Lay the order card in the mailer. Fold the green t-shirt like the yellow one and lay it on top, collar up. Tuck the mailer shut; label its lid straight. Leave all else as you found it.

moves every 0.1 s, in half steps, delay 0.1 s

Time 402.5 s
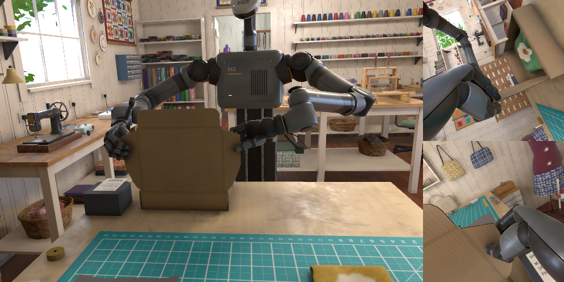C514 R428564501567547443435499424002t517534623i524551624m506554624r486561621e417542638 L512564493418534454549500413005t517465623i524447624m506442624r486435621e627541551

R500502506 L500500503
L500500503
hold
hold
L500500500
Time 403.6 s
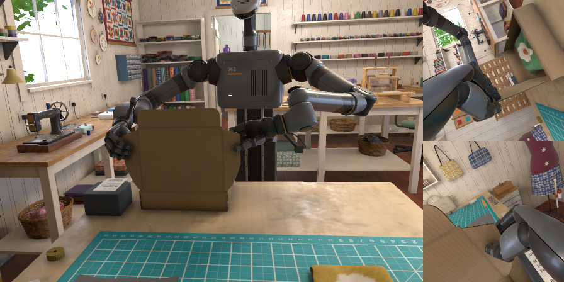C514 R428564502566547441433500426001t517535623i524551624m506554624r486561620e418545640 L512564494420534452552500414004t517465623i524447625m506442625r486435621e629541552

R502502509502520499500m500493497 L495500510499480498500
R504502507502520499500 L495500510499480498500
R505502509500520500500 L494500508500480500500
R507502508500520500500 L494500508500480500500
R508502506502520499500 L494500508500480500500
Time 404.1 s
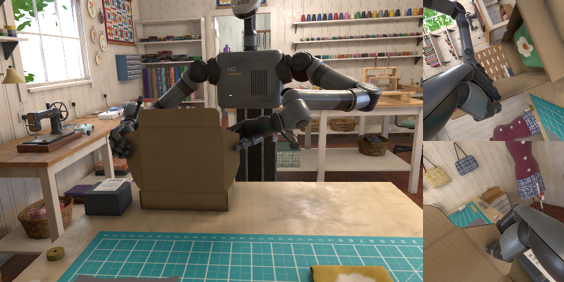C514 R429564504555547431422500438000t516535623i524550624m506554625r486561621e428559642 L511564496429535439565499424003t517465623i524448624m506442625r486436621e634537553

R508502506502520499500 L495500507498480501500e512466495
R508502506500520500500 L494500508498482501500e505504506
R508502506500520500500 L492500512500484500500e497554524
R510502505500518500500 L491500511501482502500e487590540
R511502504500518500500 L491500508498480501500e477600547
